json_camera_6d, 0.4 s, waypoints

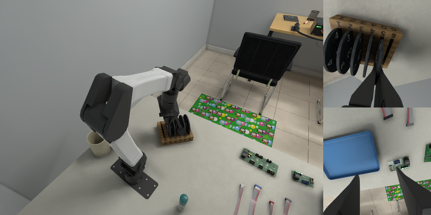R 571 247 510, -2 73 69, -84 -39 39, 75. L 30 68 722, -5 49 87, -98 14 -14, 4. Camera 648, 0 -71 -70
{"right": {"position": [0.571, 0.247, 0.510], "rotation": [-0.549, 0.567, -0.614, -0.836, -0.386, 0.391], "gripper": 0.075}, "left": {"position": [0.030, 0.068, 0.722], "rotation": [0.190, 0.859, -0.475, -0.980, 0.140, -0.139], "gripper": 0.004}}

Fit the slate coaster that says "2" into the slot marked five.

{"right": {"position": [0.571, 0.247, 0.510], "rotation": [-0.549, 0.567, -0.614, -0.836, -0.386, 0.391], "gripper": 0.075}, "left": {"position": [0.030, 0.077, 0.731], "rotation": [0.188, 0.859, -0.477, -0.981, 0.137, -0.140], "gripper": 0.000}}
